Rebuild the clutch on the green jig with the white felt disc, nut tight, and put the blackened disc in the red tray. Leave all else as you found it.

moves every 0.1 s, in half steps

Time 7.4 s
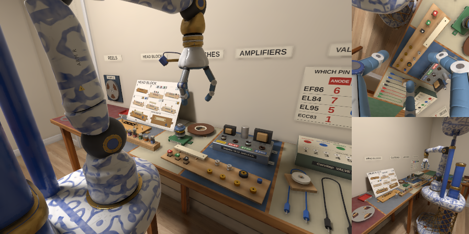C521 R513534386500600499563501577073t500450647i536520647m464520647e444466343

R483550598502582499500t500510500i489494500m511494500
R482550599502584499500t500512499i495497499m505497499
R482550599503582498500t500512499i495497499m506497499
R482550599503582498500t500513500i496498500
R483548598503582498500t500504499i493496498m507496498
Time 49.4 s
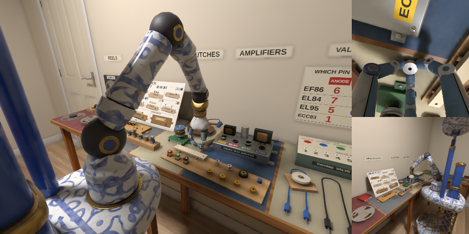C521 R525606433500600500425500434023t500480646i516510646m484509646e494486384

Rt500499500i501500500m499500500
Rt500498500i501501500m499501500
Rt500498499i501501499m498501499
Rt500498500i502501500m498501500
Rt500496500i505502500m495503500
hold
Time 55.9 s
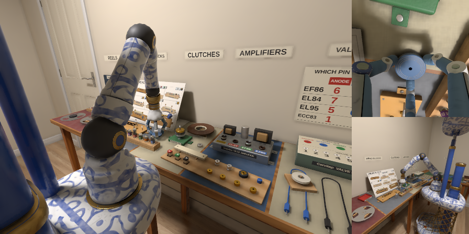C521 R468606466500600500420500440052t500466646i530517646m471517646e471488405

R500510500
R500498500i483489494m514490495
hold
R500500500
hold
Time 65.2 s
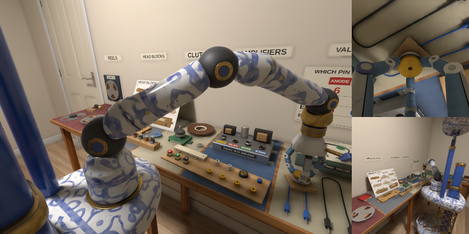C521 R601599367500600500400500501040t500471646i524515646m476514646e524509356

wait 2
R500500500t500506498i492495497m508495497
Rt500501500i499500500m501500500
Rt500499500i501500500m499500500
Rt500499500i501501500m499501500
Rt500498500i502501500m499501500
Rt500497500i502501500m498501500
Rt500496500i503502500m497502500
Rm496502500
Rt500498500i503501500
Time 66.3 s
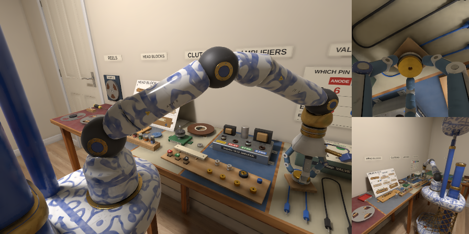C521 R601599367500600500400500501051t500466646i528517646m472517646e524509356

Rt500499500
R500498500t500499500m498501500
Ri501500500
R500490500
R500476500
R497454502500502500500t500496500i504502500m497502500
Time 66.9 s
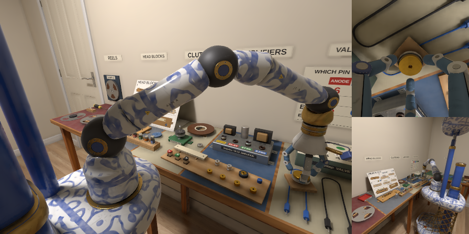C521 R601597367500600500400500501055t500464646i530518646m469518646e524508356

R491432508500508500500
R475422521500512500500
R455430538500514500500
R435450552500516500500
R422470565501518502500
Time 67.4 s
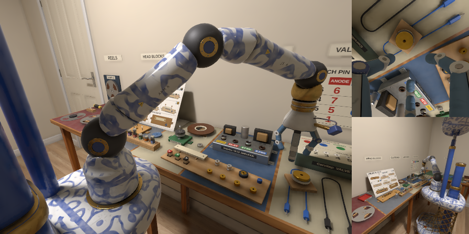C521 R592580374501600500401501512063t500460646i534519646m466520646e514495359

R416488570499518503500
R413496572499518503500
R411500573501518502500
R413500572500518500500
R413500572500516500500
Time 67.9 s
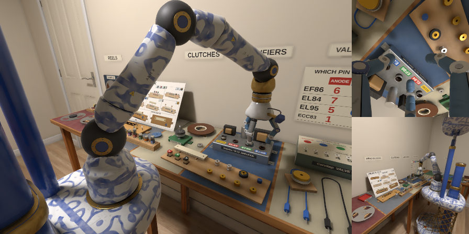C521 R569579394501600500404501529063t500460646i534519646m466520646e499483366

R413500572501516502500
R414500571501518502500
R414500571501518502500
R414498571501518502500
R414498571501518502500
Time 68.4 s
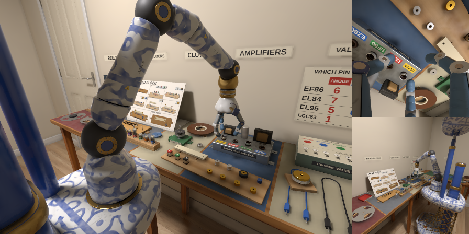C521 R546579413501600500410501544063t500460646i534519646m466520646e487477372

R415500573499516503500
R414500574499516503500
R413500572500518500500
R414500571500518500500
R414500571501518502500
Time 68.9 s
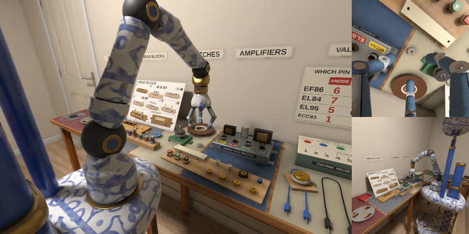C521 R523579433501600499419501558063t500460646i534520646m466520646e478475378

R415500573501518502500
R418504569503516501500
R425512565503514501500
R441522549500512500500
R464534530500510500500
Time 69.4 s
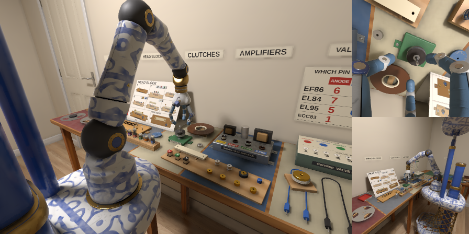C521 R503581450501600499428501569063t500460646i534519646m466520646e473477387

R483540515
R496538505501502502500
R498526501
R500514500
hold
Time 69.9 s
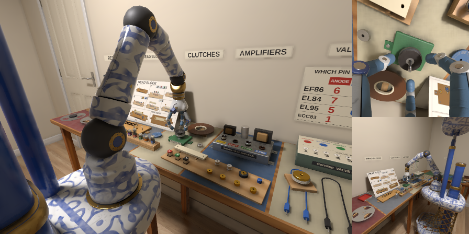C521 R501589453500600500430500571063t500460646i534520646m466520646e474480391

hold
hold
R499512498
R499526498t500502500i498499500m502499500
R500530500t500508500i493496500m507496500
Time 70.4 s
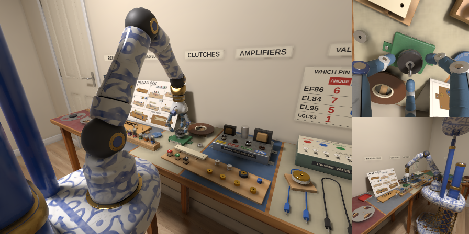C521 R501593452500600500430500571061t500461646i534519646m467519646e475480392

R502526499t500501500i498499500m502499500
R502516499t500506499i492496499m508495499
R500506500t500503500i498499500m502499500
Rt500504500i497498500m503498500
Rt500499500i500500501m500500501
Rt500504499i493496498m507496498
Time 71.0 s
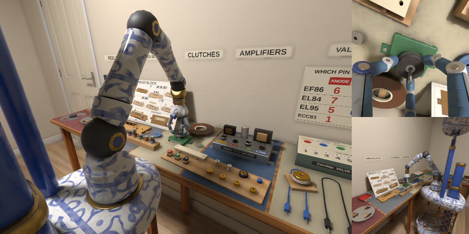C521 R501596452500600500430500571051t500467646i529516647m471516647e476482394

Rt500510497i486492495m514492495
Rt500514496i482490493m518490493
hold
hold
R501502502
hold
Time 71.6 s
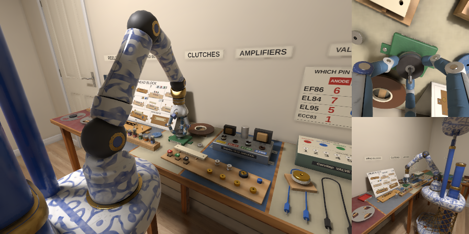C521 R501596453500600500429500571046t500468646i527515646m473515646e476482394

hold
hold
R500486500
R500468500
R502444499
R502428499
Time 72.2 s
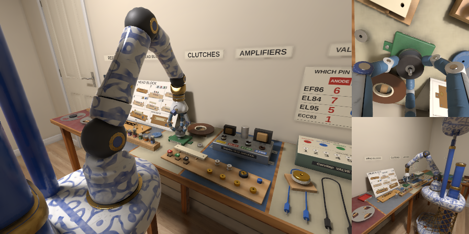C521 R501589452500600500429500571046t500468646i527515646m473515646e475480391

R500434500
R500452500
R500474500
hold
hold
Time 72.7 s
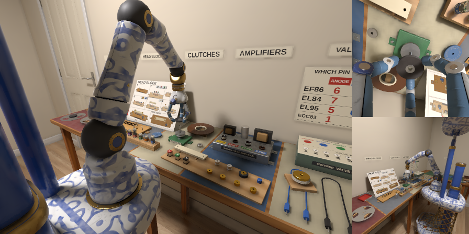C521 R501579452500600500429500571046t500468646i527515646m473515646e472477387

hold
B500501500
B500505500
B500511500
B500518500
B500523500
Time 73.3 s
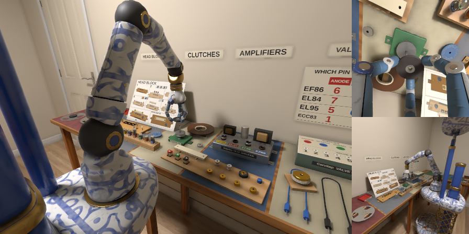C521 R497579455500600500429500571046t500468646i527515646m473515646e469477389

B500529500
B500534500
B500538500
B500542499
B500546499
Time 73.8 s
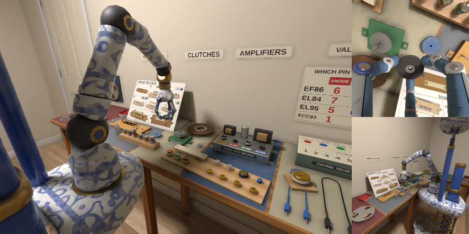C521 R482579465500600500430500571046t500468646i527515646m473515646e453477400

B500549500
B500552500
B500554500
B500555500
B499556500
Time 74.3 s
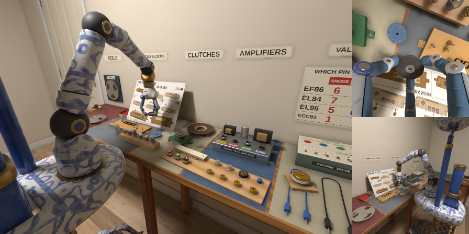C521 R459579481500600500430500571046t500468646i527515646m473515646e430477415

B499555499
B500556499
B500554500
B500552500
B500550500
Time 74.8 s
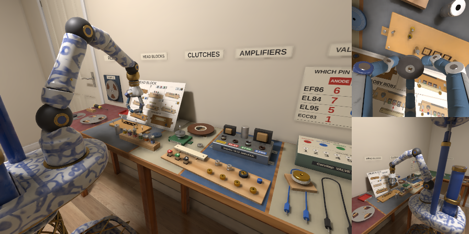C521 R435579497500600500430500571046t500468646i527515646m473515646e406477431

B500547500
B500543500
B500538499
Rt500513495i485491494m516491494 B500534499
B500529500
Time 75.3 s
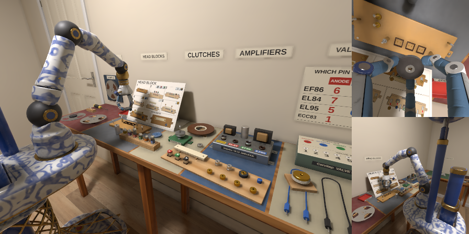C521 R417579510500600500430500571046t500468646i527515646m473515646e388477444

B500524500
B500518500
B500511500
B500505500
hold
